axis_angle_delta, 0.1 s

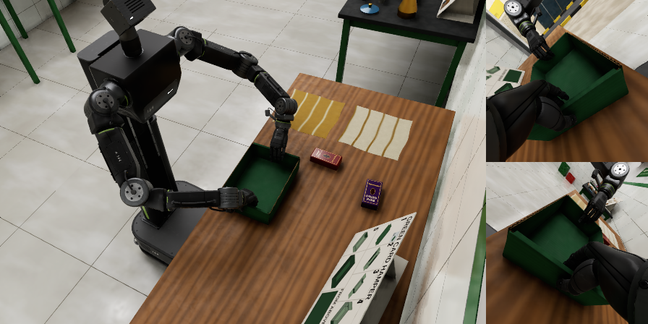R 532 -104 854, 0 0 -100, 2 100 0, 11, tips 13 25 105, 19 47 106, 4 50 105, -10 51 102, -24 51 92. L 508 184 853, 0 0 -100, -18 98 0, 24, tips 13 -30 104, 17 -79 107, 4 -54 105, -11 -63 102, -23 -67 92. Base. Camera 1044 -787 2075, -39 53 -75, 85 52 -7

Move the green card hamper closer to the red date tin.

right position: 0.0 0.0 0.0; gripper: 2.9; thumb: 0.0 -0.9 -0.1; index: 0.0 1.4 -0.1; middle: 0.0 1.1 0.0; ring: 0.0 0.9 0.0; little: 0.0 1.0 0.0
left position: 0.0 0.0 0.0; gripper: 4.9; thumb: 0.0 2.0 0.1; index: 0.0 -0.7 -0.1; middle: 0.0 -1.7 0.0; ring: 0.0 -1.1 0.0; little: 0.0 -0.7 0.0
base: 0.0 0.0 0.0
